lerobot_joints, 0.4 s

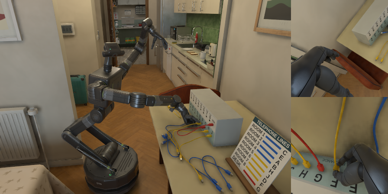R joints 99 11 -107 60 45 -62 -93, 769 -137 845, 95 -31 -6, -5 2 -100, 0, tips 17 36 124, 17 56 125, 6 45 63, -10 43 56, -22 41 51. L joints 155 52 -83 88 101 -112 38, 399 299 1266, 0 0 -100, -100 0 0, 96, tips 15 12 123, 21 -106 124, 4 -106 125, -13 -107 122, -28 -104 102. Torso joints 179. Base. Camera 742 -1349 1557, -25 88 -40, 96 27 -2
{"right_j1.pos": 98.6, "right_j2.pos": 11.5, "right_j3.pos": -106.8, "right_j4.pos": 60.5, "right_j5.pos": 45.3, "right_j6.pos": -62.3, "right_j7.pos": -93.1, "right_grip.pos": 0, "right_thumb_x.pos": 16.6, "right_thumb_y.pos": 35.9, "right_thumb_z.pos": 123.8, "right_index_x.pos": 17.0, "right_index_y.pos": 56.4, "right_index_z.pos": 125.1, "right_middle_x.pos": 6.4, "right_middle_y.pos": 44.7, "right_middle_z.pos": 63.2, "right_ring_x.pos": -10.4, "right_ring_y.pos": 43.1, "right_ring_z.pos": 55.7, "right_little_x.pos": -21.9, "right_little_y.pos": 41.4, "right_little_z.pos": 51.0, "left_j1.pos": 155.1, "left_j2.pos": 52.3, "left_j3.pos": -82.6, "left_j4.pos": 87.6, "left_j5.pos": 101.1, "left_j6.pos": -112.2, "left_j7.pos": 38.3, "left_grip.pos": 100, "left_thumb_x.pos": 15.0, "left_thumb_y.pos": 12.0, "left_thumb_z.pos": 123.1, "left_index_x.pos": 21.1, "left_index_y.pos": -105.7, "left_index_z.pos": 124.2, "left_middle_x.pos": 4.0, "left_middle_y.pos": -106.2, "left_middle_z.pos": 125.3, "left_ring_x.pos": -12.5, "left_ring_y.pos": -106.9, "left_ring_z.pos": 121.5, "left_little_x.pos": -28.1, "left_little_y.pos": -104.4, "left_little_z.pos": 102.2, "t1.pos": 179.1, "forward.pos": 0.0, "left.pos": 0.0, "turn_left.pos": 0.0}

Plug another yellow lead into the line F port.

{"right_j1.pos": 98.5, "right_j2.pos": 8.7, "right_j3.pos": -105.8, "right_j4.pos": 54.7, "right_j5.pos": 49.6, "right_j6.pos": -62.2, "right_j7.pos": -99.5, "right_grip.pos": 0, "right_thumb_x.pos": 20.6, "right_thumb_y.pos": 72.9, "right_thumb_z.pos": 103.8, "right_index_x.pos": 24.0, "right_index_y.pos": 19.4, "right_index_z.pos": 102.1, "right_middle_x.pos": 6.4, "right_middle_y.pos": 44.7, "right_middle_z.pos": 63.1, "right_ring_x.pos": -10.6, "right_ring_y.pos": 43.4, "right_ring_z.pos": 55.4, "right_little_x.pos": -21.3, "right_little_y.pos": 41.0, "right_little_z.pos": 51.5, "left_j1.pos": 155.0, "left_j2.pos": 52.3, "left_j3.pos": -82.6, "left_j4.pos": 87.5, "left_j5.pos": 101.0, "left_j6.pos": -112.1, "left_j7.pos": 38.2, "left_grip.pos": 100, "left_thumb_x.pos": 15.0, "left_thumb_y.pos": 12.0, "left_thumb_z.pos": 123.1, "left_index_x.pos": 21.1, "left_index_y.pos": -105.7, "left_index_z.pos": 124.2, "left_middle_x.pos": 4.0, "left_middle_y.pos": -106.2, "left_middle_z.pos": 125.3, "left_ring_x.pos": -12.5, "left_ring_y.pos": -106.9, "left_ring_z.pos": 121.5, "left_little_x.pos": -28.1, "left_little_y.pos": -104.4, "left_little_z.pos": 102.2, "t1.pos": 179.0, "forward.pos": 0.1, "left.pos": 0.0, "turn_left.pos": 0.0}
